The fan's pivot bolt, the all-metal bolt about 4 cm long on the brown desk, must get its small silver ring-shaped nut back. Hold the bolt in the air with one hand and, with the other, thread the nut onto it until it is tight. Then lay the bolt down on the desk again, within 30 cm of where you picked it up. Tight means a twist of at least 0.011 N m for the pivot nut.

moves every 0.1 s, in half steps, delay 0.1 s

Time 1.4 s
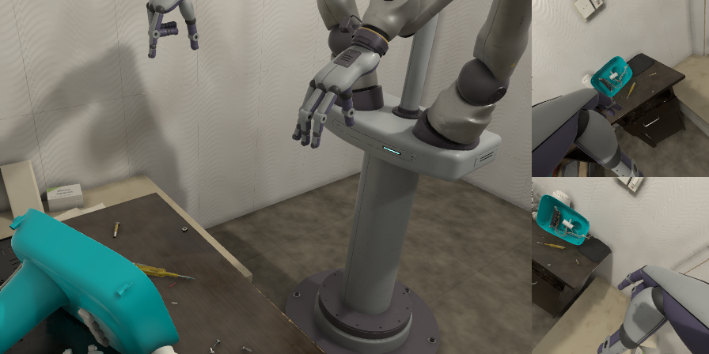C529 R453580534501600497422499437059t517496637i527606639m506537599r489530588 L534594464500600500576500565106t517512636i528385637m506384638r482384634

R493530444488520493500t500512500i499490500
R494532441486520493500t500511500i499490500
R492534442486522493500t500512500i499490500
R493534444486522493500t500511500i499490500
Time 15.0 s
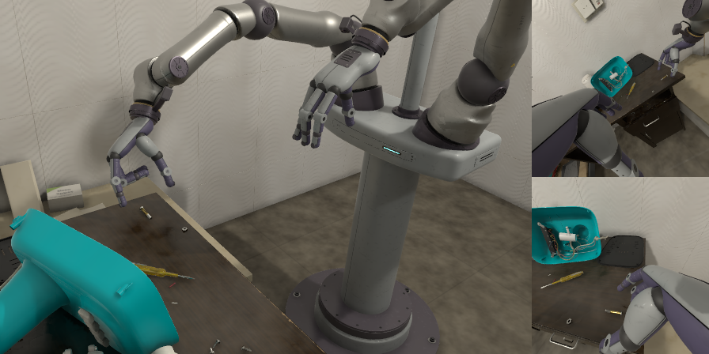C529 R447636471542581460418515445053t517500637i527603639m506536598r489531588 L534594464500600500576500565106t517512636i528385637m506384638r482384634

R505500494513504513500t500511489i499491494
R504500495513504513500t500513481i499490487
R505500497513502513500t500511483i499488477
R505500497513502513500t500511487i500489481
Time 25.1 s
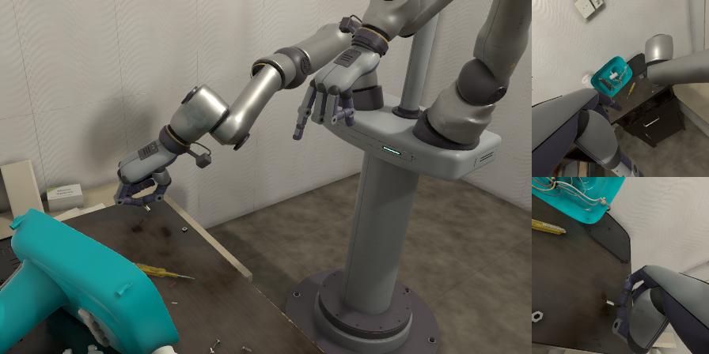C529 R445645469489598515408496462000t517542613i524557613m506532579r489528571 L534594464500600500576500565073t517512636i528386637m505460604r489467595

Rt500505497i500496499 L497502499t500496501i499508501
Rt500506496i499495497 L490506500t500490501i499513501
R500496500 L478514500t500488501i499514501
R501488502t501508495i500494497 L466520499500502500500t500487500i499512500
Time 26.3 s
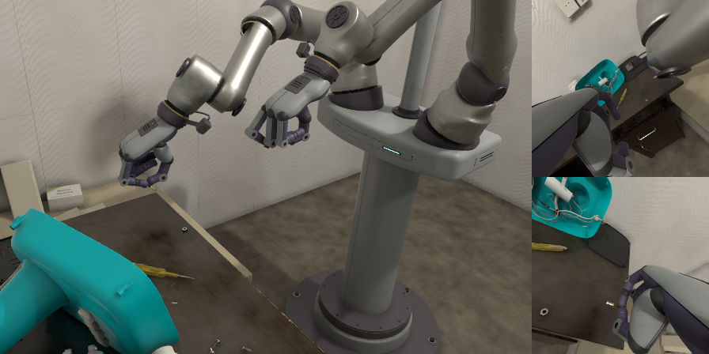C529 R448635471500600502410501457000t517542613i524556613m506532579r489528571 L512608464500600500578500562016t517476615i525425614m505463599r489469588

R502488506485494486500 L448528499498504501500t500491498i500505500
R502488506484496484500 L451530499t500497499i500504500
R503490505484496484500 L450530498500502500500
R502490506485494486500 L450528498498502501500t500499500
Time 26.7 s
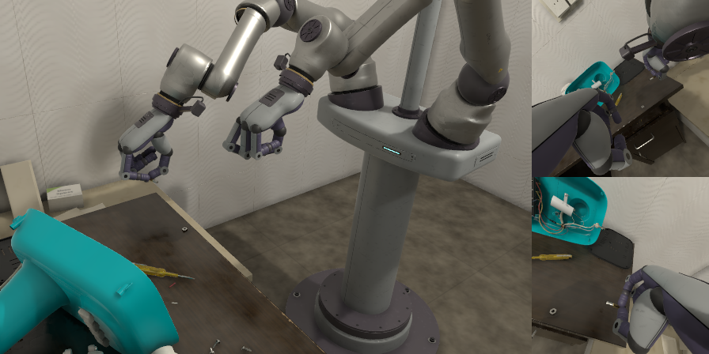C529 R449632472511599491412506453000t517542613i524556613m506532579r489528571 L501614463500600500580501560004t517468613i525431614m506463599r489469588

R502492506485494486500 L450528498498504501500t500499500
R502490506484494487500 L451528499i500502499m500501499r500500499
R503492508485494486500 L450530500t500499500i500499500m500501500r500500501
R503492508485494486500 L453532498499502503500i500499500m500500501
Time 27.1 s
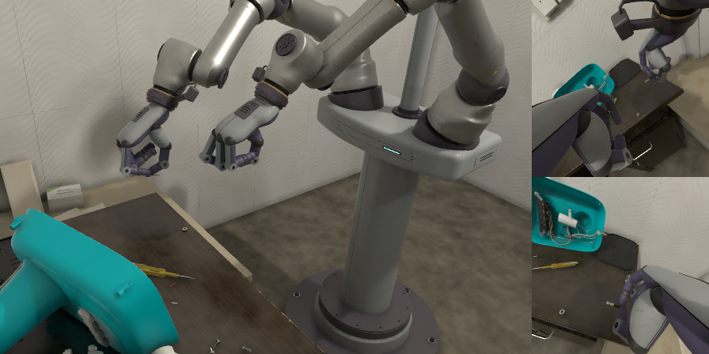C529 R450630473522596481415509448000t517542613i524556613m505532579r489528571 L491620463500600499581501559002t517467613i525433614m505464598r489469588

R502490506485494486500 L452534497t500499500m500499500r500500501
R503490505485494486500 L455536494498502501500
R504492507485494486500 L457540493
R504492507485494486500 L463542491500502500500
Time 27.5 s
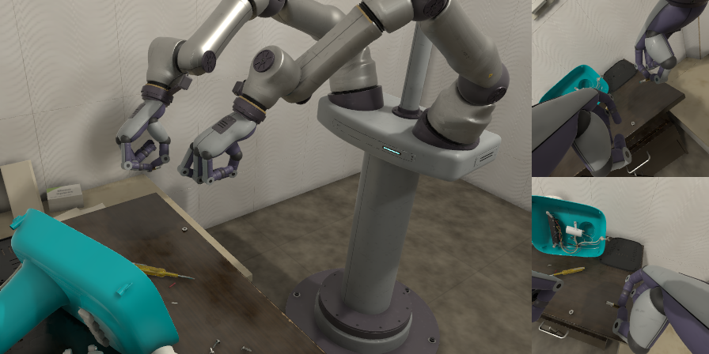C529 R451628474533590472418512443000t517542613i524556613m506532579r489528571 L481628462499600499582502557002t517466613i525432614m506463598r489469589

R502492506485494486500 L466546489
R503492505485494486500 L471548486
R503492505487494485500 L477548484
R502492503489494488500 L484540487
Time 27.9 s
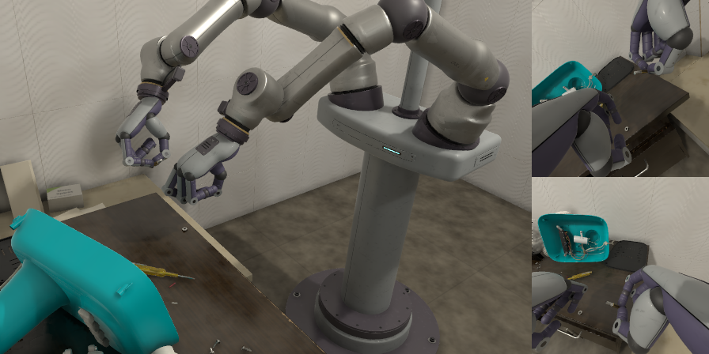C529 R452626475543583464422513439000t517542613i524556613m506532579r489528571 L474638460499600499582501557002t517466613i525432614m505463598r489469589

R502496503492496491500 L486530490
R502498503493498493500 L488520493
L495512496
L498504497
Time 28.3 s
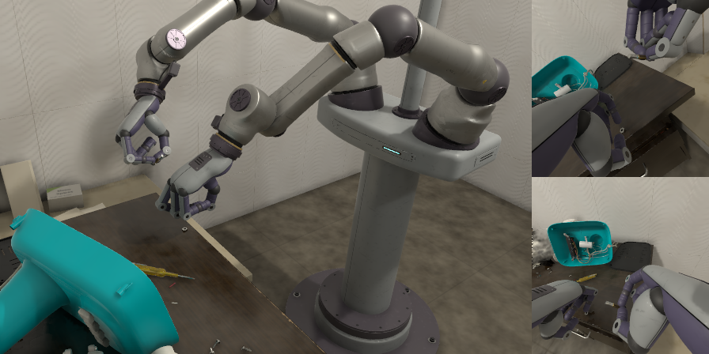C529 R453625475549578460425514436000t517542613i524556613m505532579r489528571 L471644458499600499582501557002t517466613i525432614m505463598r489469589

R500500500
hold
hold
L499502503
L498506504
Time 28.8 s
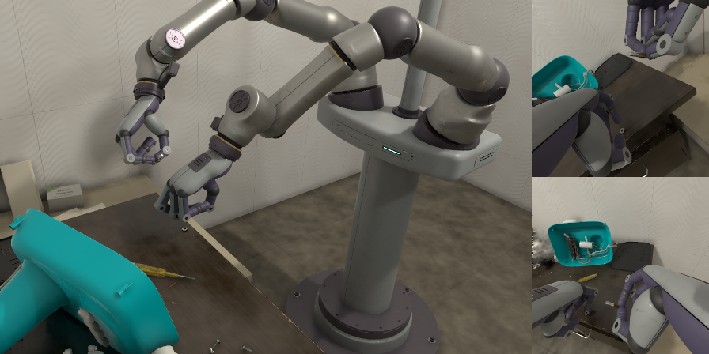C529 R453625475549578460425514436000t517542613i524556613m506532579r489528571 L471645458499600499582502557002t517466613i525432614m505463598r489469589

L496508505
L496508501
L498508497
L498508494
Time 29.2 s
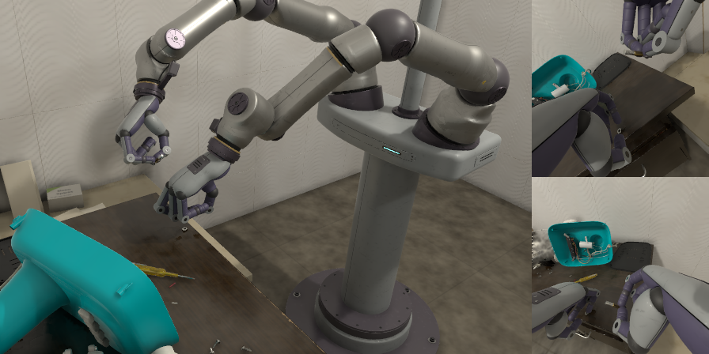C529 R453625475549578460425514436000t517542613i524556613m505532579r489528571 L471646458499600499582502557002t517466613i525432614m505463598r489469589

L498506494
L498506494
L498506494
L497508495
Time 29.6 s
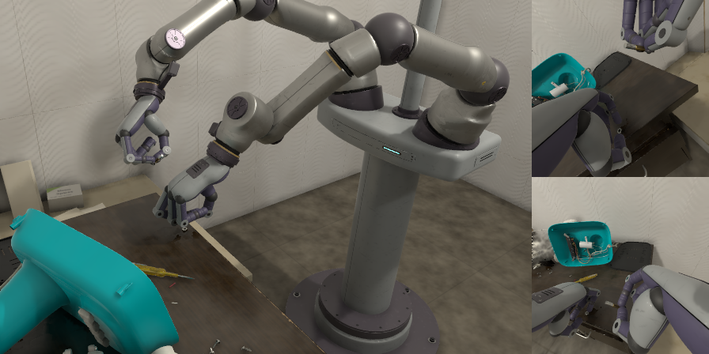C529 R453625475549578460425514436000t517542613i524556613m506532579r489528571 L470648457499600499582502557002t517466613i525432614m505463598r489469589

L498506497
L499504496
L499504496
L498506497
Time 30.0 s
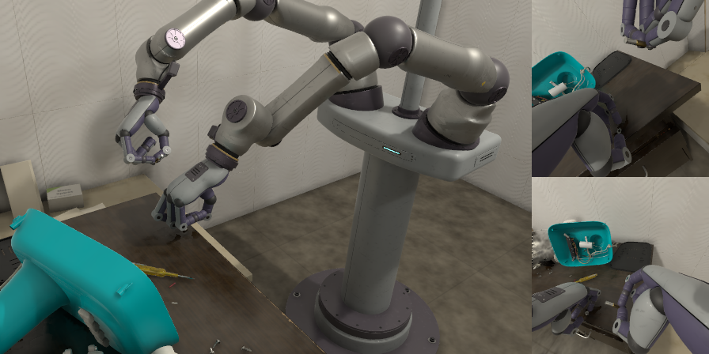C529 R453625475549578460425514436000t517542613i524556613m505532579r489528571 L470649456499600499582502557002t517466613i525432614m505463598r489469589

L498504497
L498504494
L498506494
L498506497
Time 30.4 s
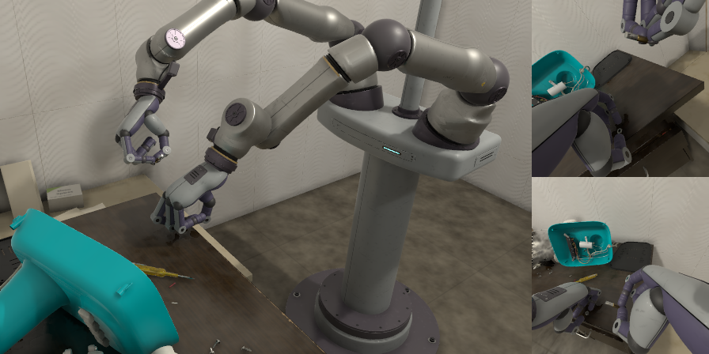C529 R453625475549578460425514436000t517542613i524556613m506532579r489528571 L470650455499600499582502557002t517466613i525432614m505463598r489469589

L498506497
L498506497
L499506496
L499504496
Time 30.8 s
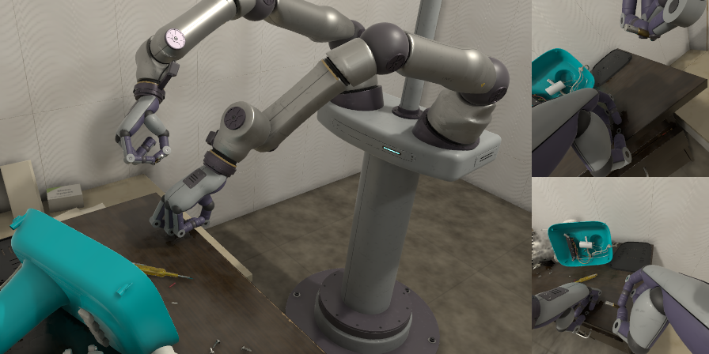C529 R453625475549578460425514436000t517542613i524556613m506532579r489528571 L469651455499600499582502557002t517466613i525432614m505463598r489469589

L499504496
L500500500
hold
hold
hold
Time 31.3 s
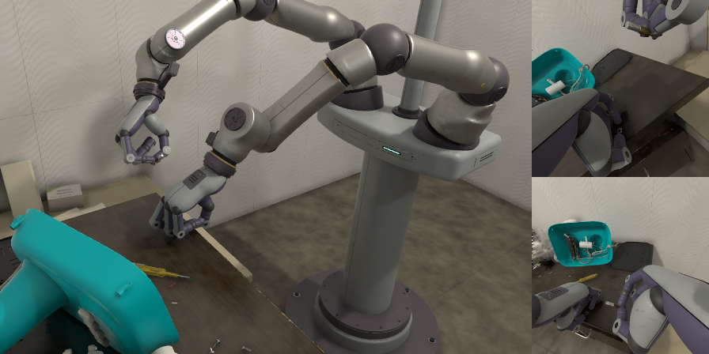C529 R453625475549578460425514436000t517542613i524556613m506532579r489528571 L469652454499600499582502557002t517466613i525432614m506463598r489469589

Li500500501
hold
hold
hold
hold
L500502500
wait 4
Lt500495500i500505500
hold
Li500505500
L500502500t500498500i500505500
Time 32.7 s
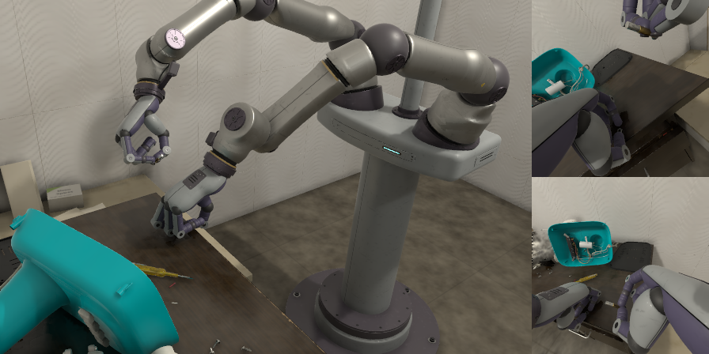C529 R453625475549578460425514436000t517542613i524556613m505532579r489528571 L469652454499600499582502557000t517462613i524437614m506463598r489469589

Li500505500
Lt500498500i500505500
Rt501508494i500495498 Lt500501499i500500499m500501500r500500499
Lt500499499i500500499m500502495r500501495
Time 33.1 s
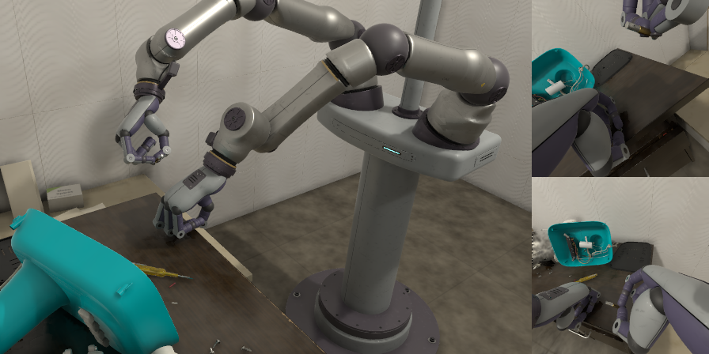C529 R453625475549578460425514436000t517542613i524556613m505532579r489528571 L469651454499600499582502557000t517461613i524441614m505463598r489469589

hold
Lt501497499i500503500m500502495r500501495
Lm500502495r500501495
Lm500502495r500501495
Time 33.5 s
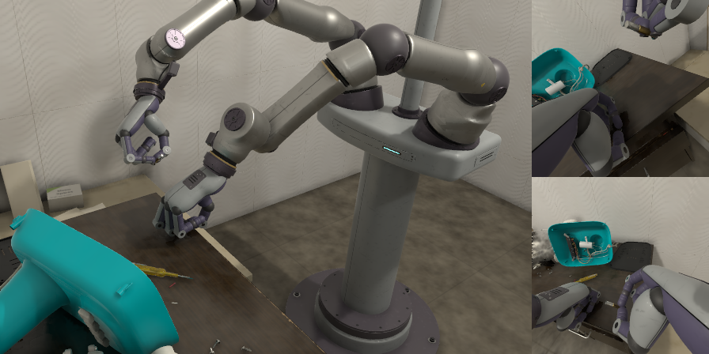C529 R453625475549578460425514436000t517542613i523556614m506532579r489528571 L469652454499600499582502557000t517460613i524441614m506466593r489470583

Lm500502495r500501495
L500500500i500502499m500501496r500501495
L500496500
L500492500
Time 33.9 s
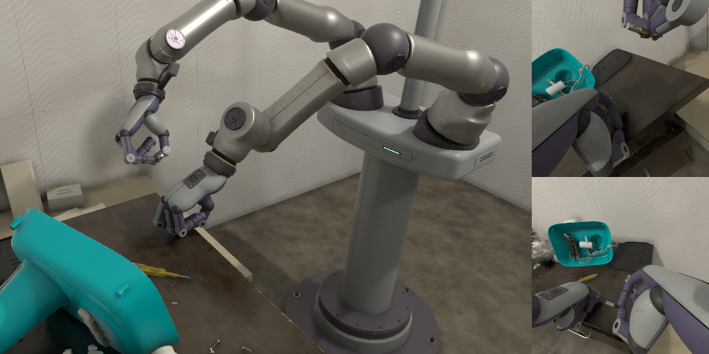C529 R453625475549578460425514436000t517542613i523556614m506532579r489528571 L469651454499600499582502557000t518460613i524441614m506468587r489472577

L500486500
L499482503
L499482503
L500484500
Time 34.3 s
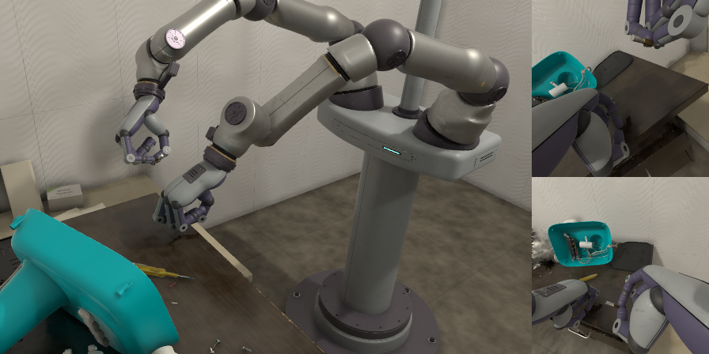C529 R453625475549578460425514436000t517542613i523556614m506532579r489528571 L469648454499600499582502557000t518459612i524440614m505468586r489472576

hold
hold
hold
L500482500
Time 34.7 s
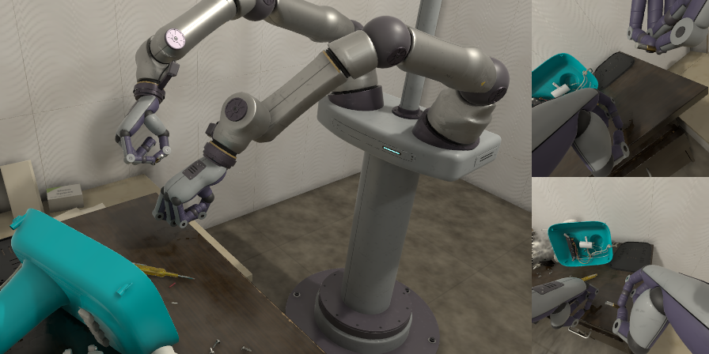C529 R453625475549578460425514436000t517542613i523556614m506532579r489528571 L469647454499600499582502557000t518459612i524440614m505468586r489472576

L501464497501500502500
L500446493506502508500
R501500497 L505444489513504515500
R511498488 L509454484517504522500
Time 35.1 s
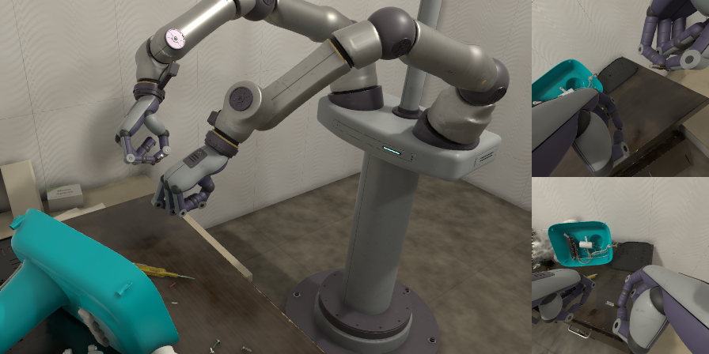C529 R453625475549578460425514436000t517542613i523556614m506532579r489528571 L469638453494600502583504556000t518459612i524440614m506468586r489472576

R519496475 L511468480520504525500
R525494469498502501500 L509478482516504523500
R526494468497502499500 L508482487512504518500t499500500i500503498m500500499
R526494468 L509484492510502515500
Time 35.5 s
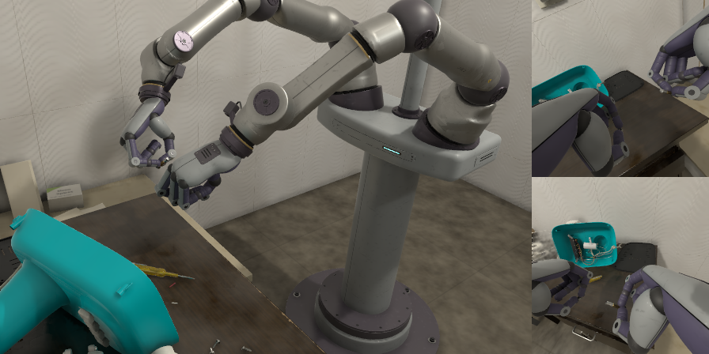C529 R457624470548578459424514436000t517542613i523556614m506532579r489528571 L470631450478597514583511554000t518459612i524440614m506468586r489472576

R525494466 L509484492510502515500
R533492456497502499500 L512478489511502519500t500498499i500504497
R549490437496504501500 L519466482515502526500t500498499i500504498
R553490432 L529456478517502529500
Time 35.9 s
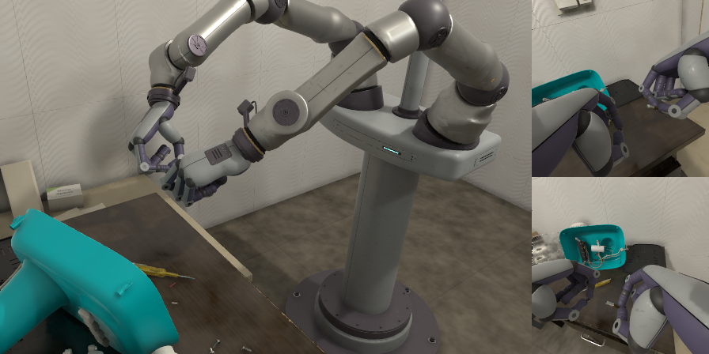C529 R464622461549576458424513437000t517542613i523556614m506532579r489528571 L472626448466591523582517554000t517460613i524441614m505468586r489472576

R546490440497502499500 L533450478517502532500
R533494456497502499500 L533444478518502534500
R523494470 L538442477516502535500
R513498484 L542440476516500535500
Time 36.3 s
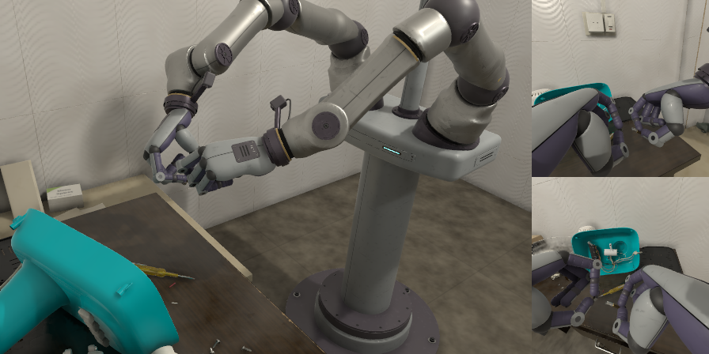C529 R473620449548576456423512438000t517542613i523556614m505532579r489528571 L478614444446577534577530556000t517460613i524441615m506468586r489472576

L541442479515500536500
L525468490512500528500
L492512510507500514500
L473534521
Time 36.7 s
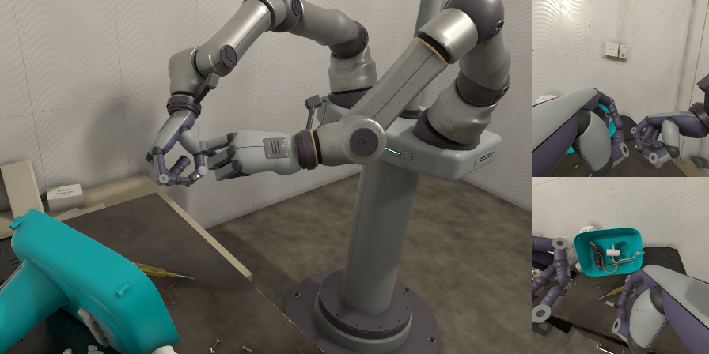C529 R474620448548576456423512438000t517542613i523556614m506532579r489528571 L484604441430559540569541560000t517460613i524441615m506468585r489472576

R500500500 L475530520
L487516509
L495506503
hold
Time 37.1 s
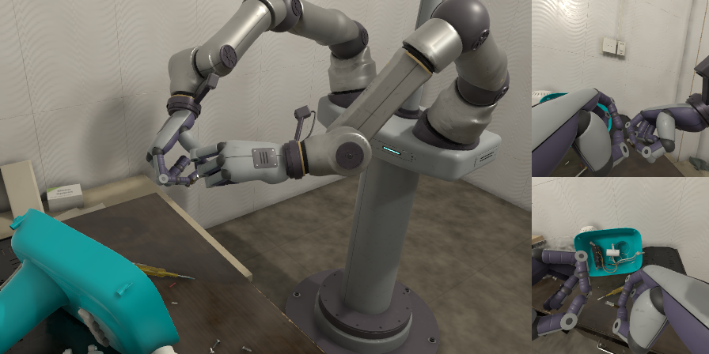C529 R474620448548576456423512438000t517542613i523556614m505532579r489528571 L480610444430558541569541560000t517460613i524441615m506468585r489472576

hold
hold
L498502501496500498500
L495506503493498497500
L493508507491496494500
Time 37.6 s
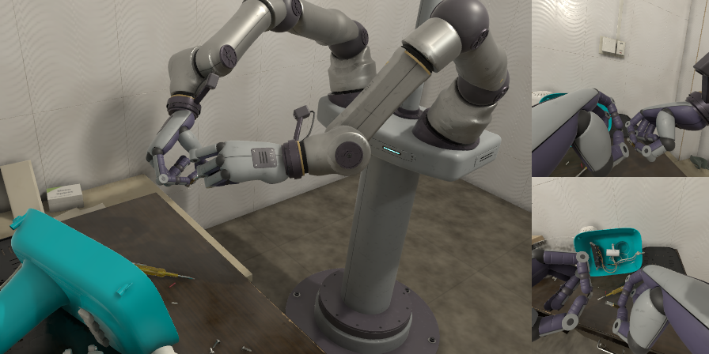C529 R474620448548576456423512438000t517542613i523556614m506532579r489528571 L479610444430560539569541560000t517460613i524441615m505468585r489472576

L491510508489496491500
L491510508490496492500
L493508507491496494500
L495506506494498495500
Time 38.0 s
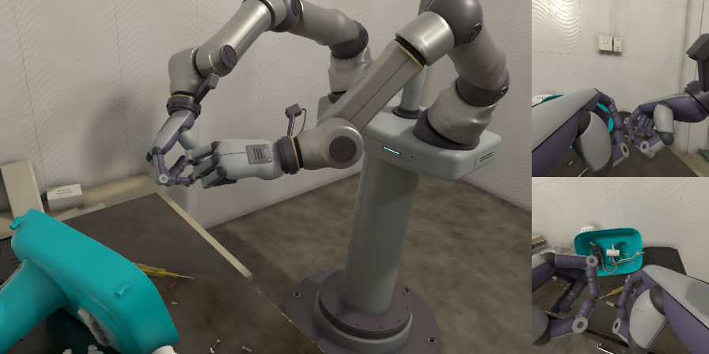C529 R474620448548576456423512438000t517542613i523556614m506532579r489528571 L478612446432566533569542559000t517460613i524441615m505468585r489472576

L497504502495498496500
L498502501
hold
hold
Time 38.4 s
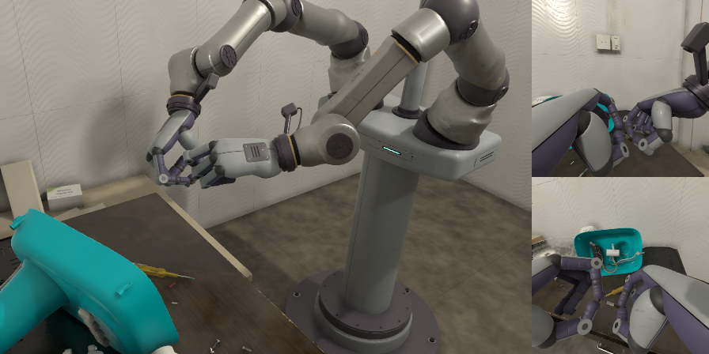C529 R474620448548576456423512438000t517542613i523556614m505532579r489528571 L477613446433568530570542558000t517460613i524441615m505468585r489472576

L500502500503502501500
L498502501506504501500
L497504502
L497504502
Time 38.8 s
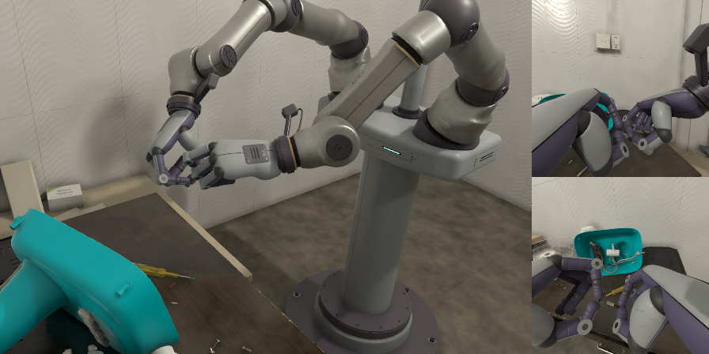C529 R474620448548576456423512438000t517542613i523556614m506532579r489528571 L477613446434567533570541558000t517460613i524441615m506468585r489472576

L497506502
L497506502
L497504502
L497502502
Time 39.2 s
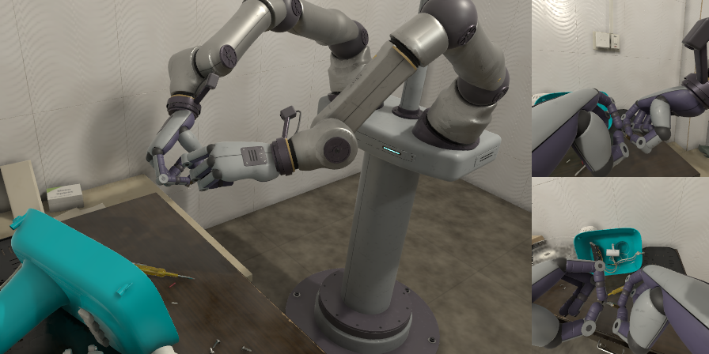C529 R474620448548576456423512438000t517542613i523556614m506532579r489528571 L476615447434567533570541558000t517460613i524441615m505468585r489472576

hold
L498502501500502500500
L498502501497506502500
L500502500492512506500
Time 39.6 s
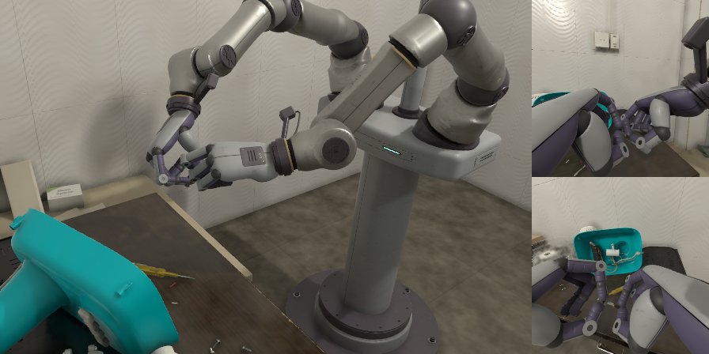C529 R474620448548576456423512438000t517542613i523556614m506532579r489528571 L476615447434567533571542557000t517460613i524441615m505468585r489472576

L499500498487518509500
L499500498485522513500
L498502501483524514500
L500502500481524515500
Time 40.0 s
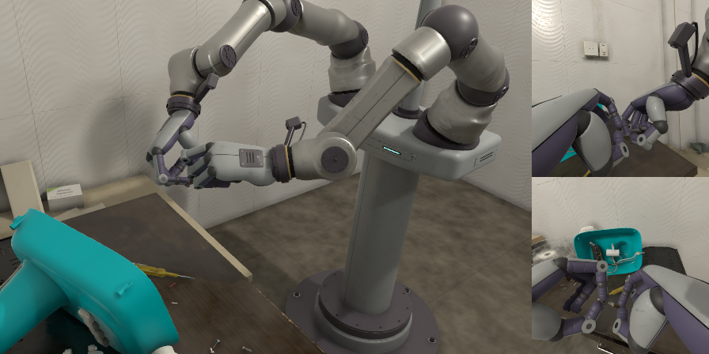C529 R474620448548576455423512438000t517542613i523556614m506532579r489528571 L476615447434566536574552542000t517460613i524441615m506468585r489472576

L498500501482524512500
L497500499482524512500
L499500498483524514500
L500502500483524514500
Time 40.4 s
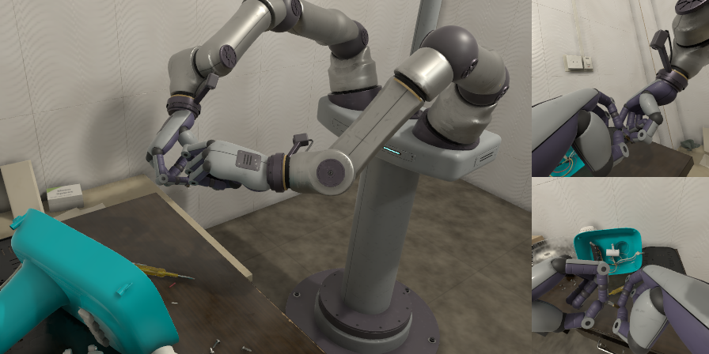C529 R474620448548576455423512438000t517542613i523556614m505532579r489528571 L476614447434565538575564520000t517460613i524441615m506468585r489472576

L500500500483524514500
L498500501483524514500
L497500499482524512500
L497500499482524512500
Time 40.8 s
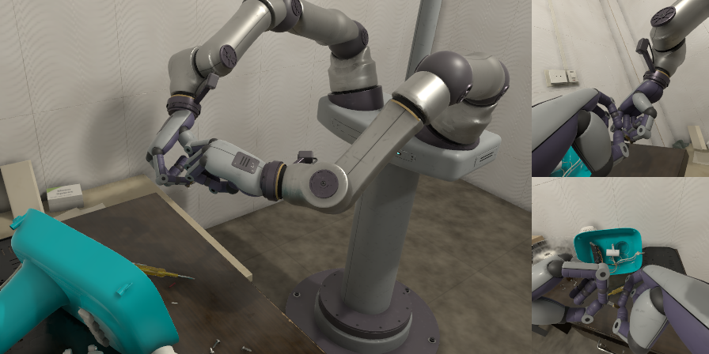C529 R474620448548576455423512438000t517542613i523556614m506532579r489528571 L476614448435564542569572498000t517460613i524441615m505468585r489472576

L498500501486520512500
L501502502491514508500
hold
hold
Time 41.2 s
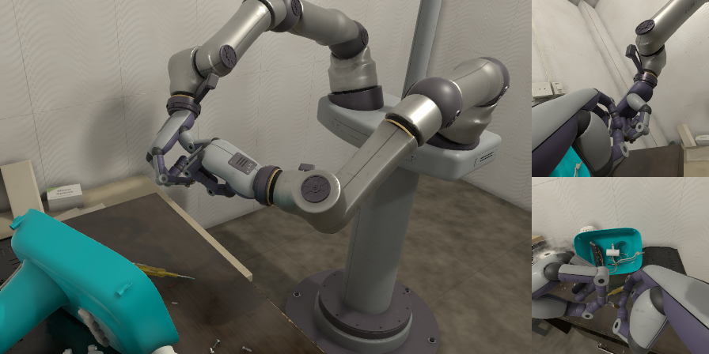C529 R474620448548576456423512438000t517542613i523556614m505532579r489528571 L476614448436564544563575482000t517460613i524441615m506468585r489472576

hold
L500500500500500500500
L500498500
L501498497
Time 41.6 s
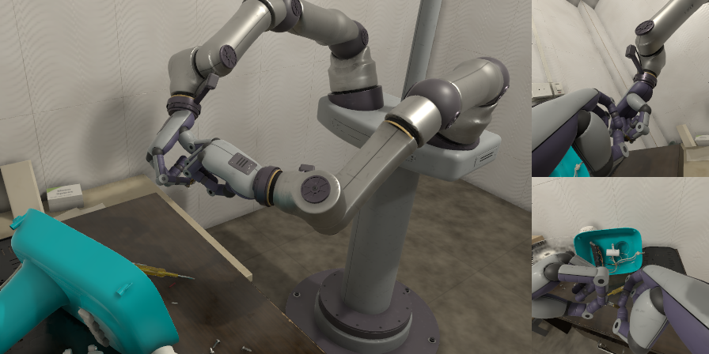C529 R474620448548576455423512438000t517542613i523556614m505532579r489528571 L476614448436563544563576482000t517460613i524441615m506468585r489472576

L501498497
L502498499
hold
hold
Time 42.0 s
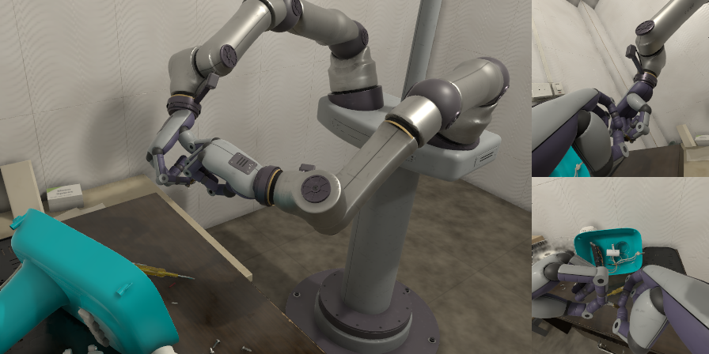C529 R474620448548576455423512438000t517542613i523556614m506532579r489528571 L476614447436563544563576482000t517460613i524441615m506468585r489472576

hold
Lt500499499i500502498
Lt500500499i500500499
Lt500501500i500499500
Lt500502500i500497500m500500501r500500501
Lt500507500i501491500m500498506r500499506
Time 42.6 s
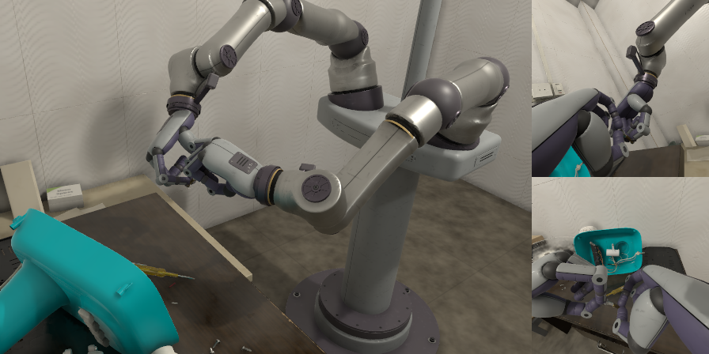C529 R474620448548576456423512438000t517542613i523556614m506532579r489528571 L476614447436563544563576482000t517460613i524441614m506468585r489472576

Lt500507501i501491500m500497509r500498509
Lt500504501m500497509r500498509
Lt500501500m500498507r500499506
Lr500499504
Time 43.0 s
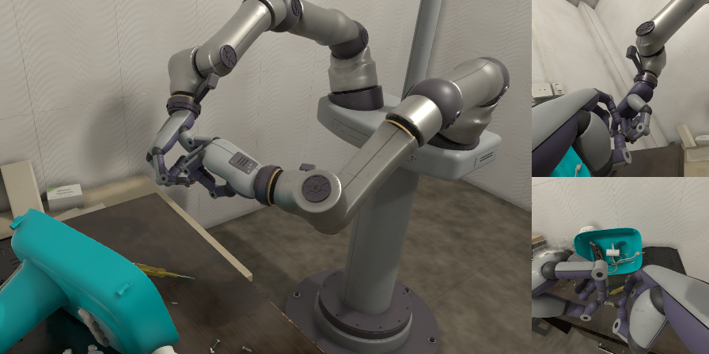C529 R474620448548576456423512438000t517542613i523556614m505532579r489528571 L476614447436563544563576482002t517467614i525432614m506465594r489470584

Lm500499503
L502498499
L505492497498500497500r500500501
L513484494496500493500
